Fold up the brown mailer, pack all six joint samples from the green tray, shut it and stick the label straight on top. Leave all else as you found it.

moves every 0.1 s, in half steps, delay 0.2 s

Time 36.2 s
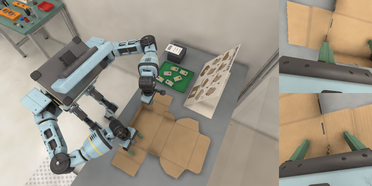C559 R476762315542588477454499411099e389719285 L502740374512599494453500412000e500694454

L595506470496500491500
L592516466496500491500
L587528460497500492500
L584538455496500495500
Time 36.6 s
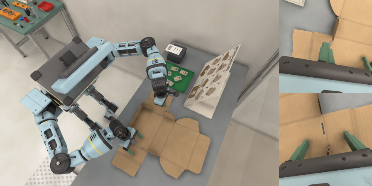C559 R476762315542588477454499411099e389719285 L522739368518598491454500411000e499694449

L581542452496500495500
L573542451498502494500e482524429
L538536444e476516428
L501526442498500497500
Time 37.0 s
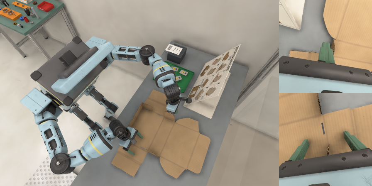C559 R476762315542588477454499411099e389719285 L538746361521597489454500411000e498699438

L490516460
L498506484
hold
hold
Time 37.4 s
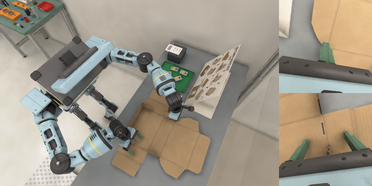C559 R476762315542588477454499411099e389719285 L541751351523597488454500411000e494702425

hold
hold
L500504497
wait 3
L486500505
L474494512500502500500
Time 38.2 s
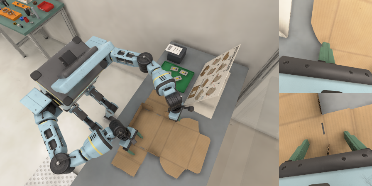C559 R476762315542588477454499411099e389719285 L541751351523597487454500411000e494702425

L474484515
L475474513
L468468517
Re493514498 L461470521e508474534
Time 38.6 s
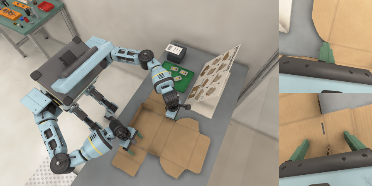C559 R476762315542588477454499411099e389719285 L537749353523596487453500412000e496701431

L474482515
L489498506
hold
hold
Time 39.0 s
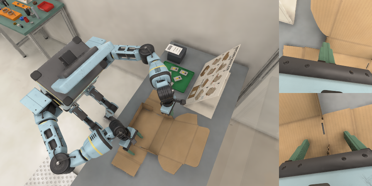C559 R476762315542588477454499411099e389719285 L530742357524596487453499412000e497696437

L476502511
L451498524
L441504531
L443516530
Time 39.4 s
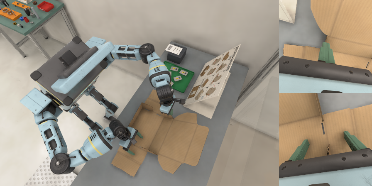C559 R476762315542588477454499411099e389719285 L528742358524596487453499412000e497696439

L446532525e506502528
L452540523
L472536513
hold
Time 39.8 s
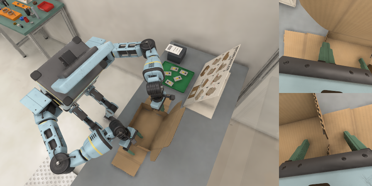C559 R476762315542588477454499411099e389719285 L516742364524596486453499412000e499695448

hold
hold
R500516500 L511506494
R500506500506500501460 L514500492
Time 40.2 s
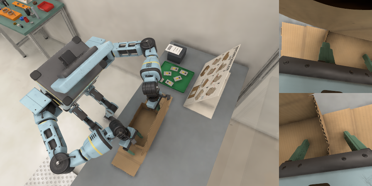C559 R476762315542588477454499411099e389719285 L511745366523596487453499412000e499696450

R500502500506502501460
R500502500503502500460
L503508498
hold
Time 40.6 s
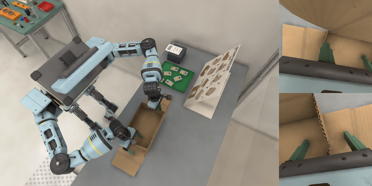C559 R476762315541588478454500411100e388719284 L513744365523597487453499412000e499695449

hold
R502504499500500500460
R502504499500500500460
R502504499500500500460
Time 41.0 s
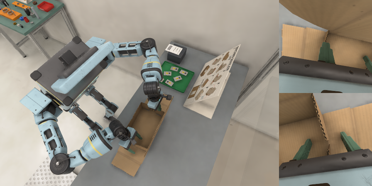C559 R476762315541589479454500411076e388719284 L513744365523596487453499412000e499695449

R502504499500500500460
R502504499500500500467
hold
hold
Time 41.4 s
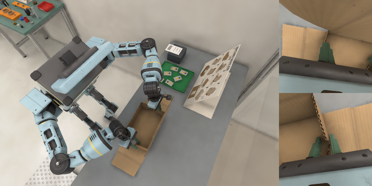C559 R476762315541589479454500411018e388719284 L513744365523596487453499412000e499695449

hold
R503508500
R503514500
R503522500
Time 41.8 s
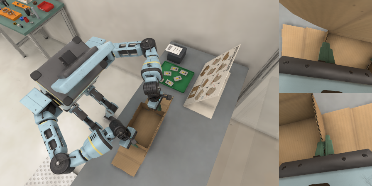C559 R476762315540589478453499412002e389719285 L513744365523596487453499412000e499695449

hold
R502524499
R502522499
hold
L506504501
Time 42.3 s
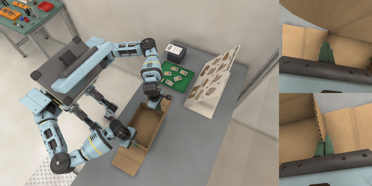C559 R476762315540589478453499412003e389719285 L513744365523596487453499412000e499695449

L514486512
L524470529
L530484557497498500500
L531514582496498498500
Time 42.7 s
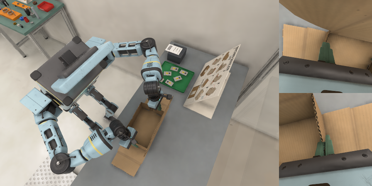C559 R476762315540589478453499412002e389719285 L513743367523597487453500412000e499695450

L534530592495500496500e501520602
Re499504498 L534532592495500496500e496518602
L532532593496500498500e488524601
L531532592494500499500e482524596
